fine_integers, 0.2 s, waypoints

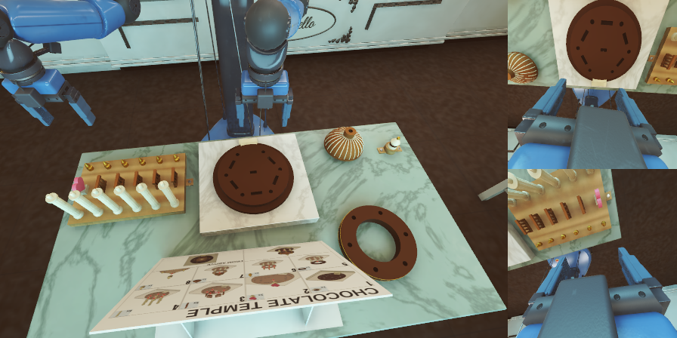R 513 -380 196, 0 0 -100, 0 -100 0, 94. L 520 97 197, 0 0 -100, 0 -100 0, 94. Base. Camera 938 68 635, -53 1 -85, 1 100 1
51312,-37965,19566,-31382,2,-35,9400,52000,9679,19728,-31378,0,-38,9400,0,0,0

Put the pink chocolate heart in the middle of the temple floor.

51566,-37637,19527,-31416,0,5,9400,52259,9999,19532,-31415,0,4,9400,1777,2243,-104
